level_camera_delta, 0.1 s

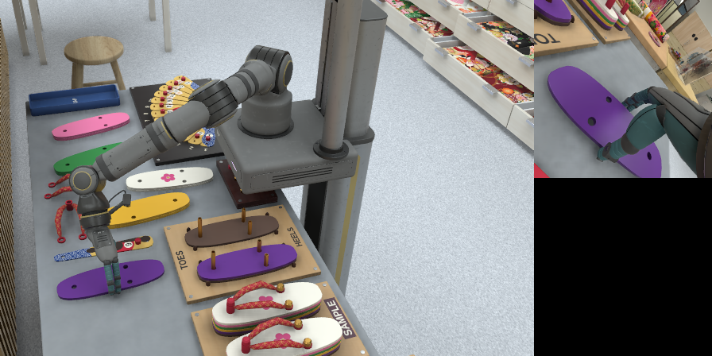R -295 983 945, 0 100 -1, 37 -1 -93, 76, tips 13 -3 104, 18 85 105, 3 85 105. Base. Camera 984, 3 60 80, 100 -5 0

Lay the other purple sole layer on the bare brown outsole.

R500469500500500500497t500502500i500498501m500500500 B500500500
